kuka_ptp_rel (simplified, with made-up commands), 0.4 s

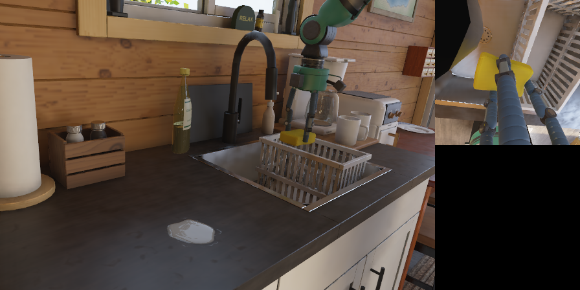R joints 38 9 34 93 -1 44 -49, 545 -405 261, 1 -2 -100, 21 -98 2, 61. Torso joints 157. Camera 789 621 524, 0 -95 -30, -100 -3 8

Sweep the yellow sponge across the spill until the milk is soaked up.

PTP_REL {A1 -8.16, A2 -1.47, A3 1.02, A4 2.28, A5 -0.20, A6 -1.98, A7 8.87}
GRIP(60.4)
